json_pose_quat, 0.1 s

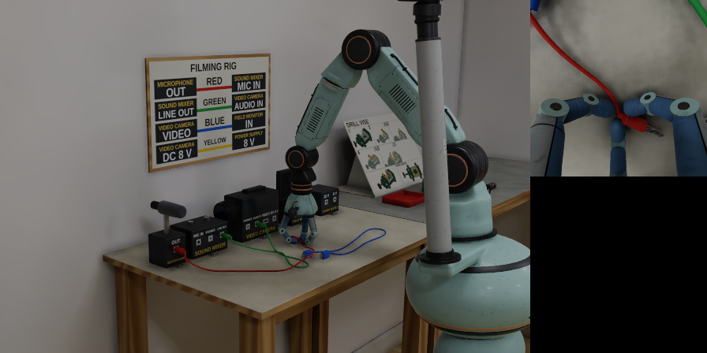R 410 69 0, 0 0 -100, 99 -11 0, 14, tips 0 -14 133, 14 7 133, -14 7 133. Base. Camera -743 1527 603, 65 -73 -21, -75 -66 0
{"arm": {"position": [0.410, 0.069, 0.000], "rotation": [0.001, 0.746, 0.665, 0.001], "gripper": 0.014, "thumb": [0.000, -0.014, 0.133], "index": [0.014, 0.007, 0.133], "middle": [-0.014, 0.007, 0.133]}, "base": [0.000, 0.000, 0.000]}

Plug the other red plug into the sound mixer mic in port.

{"arm": {"gripper": 0.011, "thumb": [0.000, -0.014, 0.132], "index": [0.011, 0.006, 0.131], "middle": [-0.011, 0.006, 0.131]}}
